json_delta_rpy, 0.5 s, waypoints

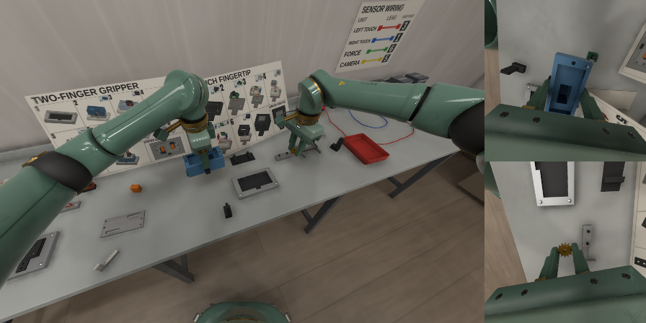R 584 -185 107, 0 1 -100, 86 51 0, 25. L 522 120 132, 1 1 -100, 92 39 1, 56. Base. Head 0 48. Camera 173 -1 504, 67 0 -75, 0 -100 0

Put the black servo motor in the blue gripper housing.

{"right": {"position": {"x": 0.1, "y": 0.4, "z": 0.0}, "rotation": {"roll": -0.1, "pitch": 0.0, "yaw": 0.0}, "grip": 0.00}, "left": {"position": {"x": 0.0, "y": 0.5, "z": 0.6}, "rotation": {"roll": -0.1, "pitch": 0.0, "yaw": 0.0}, "grip": 0.41}, "base": {"forward": 8.2, "left": -59.5, "turn_left": -2.6}, "head": {"pan": 0.1, "tilt": 0.1}}
